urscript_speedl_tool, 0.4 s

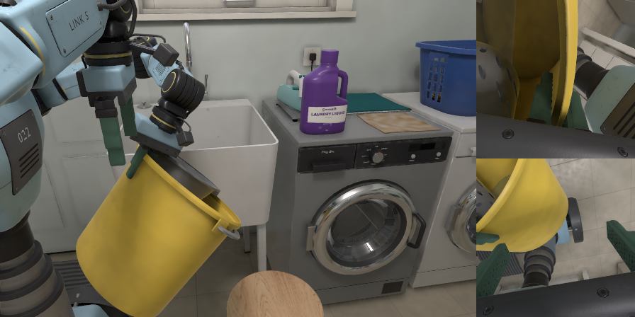R -183 188 464, 0 100 0, 15 0 -99, 110. L -227 320 603, -53 81 -24, -71 -58 -40, 9. Camera 1264, 0 43 90, 100 1 0

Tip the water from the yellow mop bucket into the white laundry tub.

speedl(in_tool([0.000, 0.000, 0.000, 0.00, 0.00, 0.00]), a=5) # right
rq_move(0) # right
speedl(in_tool([-0.024, 0.058, -0.103, -0.05, 0.40, -0.58]), a=5) # left
rq_move(255) # left
